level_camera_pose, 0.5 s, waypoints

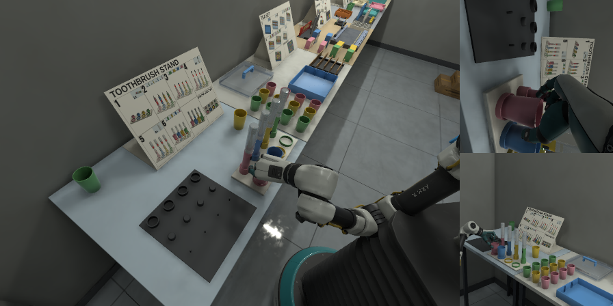R 155 562 419, 6 70 71, -100 -1 9, 45, tips 14 5 124, 15 86 126, 6 44 66, -10 42 58, -22 41 53. Base. Camera 643, 6 76 65, 100 -8 0
R539641355506570571400499509045t500500500i500500500m500500500r500500500l500500500 B500500500

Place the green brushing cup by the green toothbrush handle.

R537634355506570571401499510047t501499500i500504500m500500507r500499506l500499504 B501499500
